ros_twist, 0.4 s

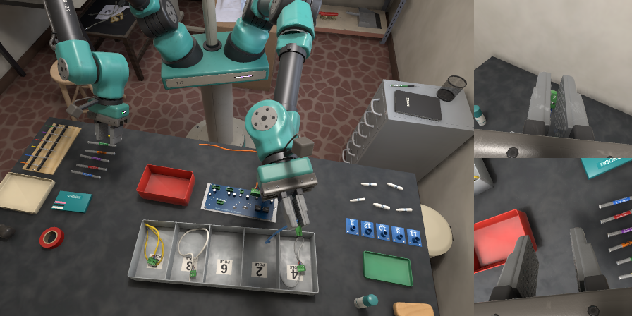R 600 -334 212, 50 -26 -83, -46 -89 0, 35. L 971 92 389, 98 8 -17, 7 -100 -5, 9. Camera 1119 -29 851, -53 6 -85, 13 99 -1

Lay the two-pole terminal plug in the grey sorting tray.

right_twist: {linear: {x: 0.000, y: 0.000, z: 0.000}, angular: {x: 0.00, y: 0.00, z: 0.00}}
right_gripper: {position: 0.036}
left_twist: {linear: {x: 0.096, y: -0.096, z: -0.129}, angular: {x: -0.17, y: -0.14, z: -0.01}}
left_gripper: {position: 0.000}
